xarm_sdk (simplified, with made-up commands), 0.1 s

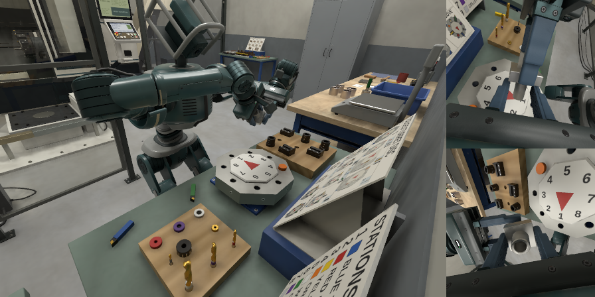R 391 -10 1099, -7 71 -70, 1 -70 -71, 46. L 389 19 1080, -5 -70 -71, -100 -1 9, 36. Base. Camera 687 -593 1350, -51 69 -51, 79 61 4
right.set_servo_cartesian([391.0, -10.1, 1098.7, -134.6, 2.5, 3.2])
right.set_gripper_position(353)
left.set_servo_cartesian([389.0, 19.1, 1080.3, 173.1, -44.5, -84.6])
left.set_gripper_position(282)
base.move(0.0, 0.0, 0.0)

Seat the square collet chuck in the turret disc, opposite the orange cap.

right.set_servo_cartesian([391.0, -10.3, 1100.0, -134.3, 2.4, 3.3])
right.set_gripper_position(276)
left.set_servo_cartesian([389.9, 33.0, 1094.4, 173.1, -44.5, -84.6])
base.move(-0.2, -0.1, 0.0)
